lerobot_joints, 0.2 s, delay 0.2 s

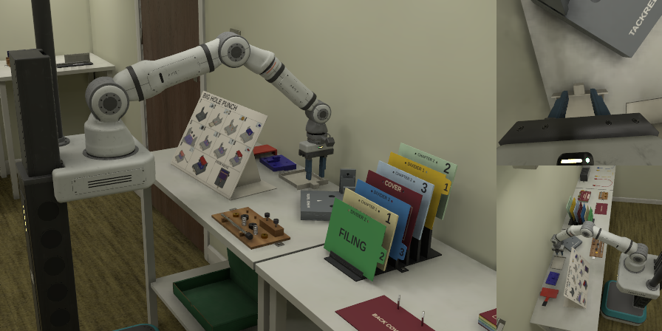R joints 6 67 65 0 48 -99, 737 -74 49, -1 0 -100, -100 -5 1, 42. Torso joints 602. Base. Camera -389 -1879 850, 41 85 -34, 90 -43 0
{"j1.pos": 6.2, "j2.pos": 66.9, "j3.pos": 65.4, "j4.pos": 0.1, "j5.pos": 47.9, "j6.pos": -98.9, "grip.pos": 38, "t1.pos": 601.6, "forward.pos": 0.0, "left.pos": 0.0, "turn_left.pos": 0.0}

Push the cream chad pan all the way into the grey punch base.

{"j1.pos": 6.2, "j2.pos": 67.2, "j3.pos": 65.5, "j4.pos": 0.2, "j5.pos": 47.6, "j6.pos": -98.9, "grip.pos": 38, "t1.pos": 601.5, "forward.pos": 0.2, "left.pos": 0.0, "turn_left.pos": 0.0}
